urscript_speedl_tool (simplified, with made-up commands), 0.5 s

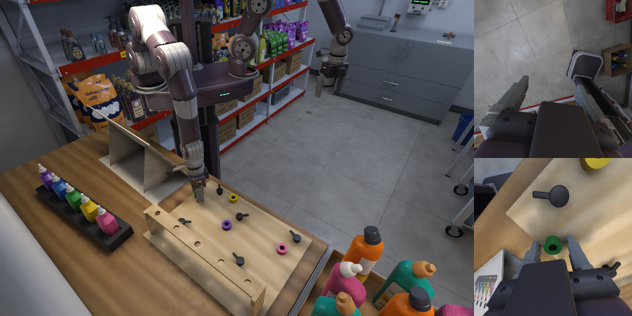R -146 740 683, 0 100 1, 38 1 -93, 54. L 385 467 1006, 0 100 0, -93 0 -36, 94. Base. Camera 762, 0 64 77, 100 -1 0

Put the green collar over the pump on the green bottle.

right: speedl(in_tool([0.000, -0.001, 0.001, 0.00, 0.00, 0.00]), a=5)
right: rq_move(217)
left: speedl(in_tool([0.000, 0.000, 0.000, 0.00, 0.00, 0.00]), a=5)
left: rq_move(0)
set_base([0.000, 0.000, 0.000])
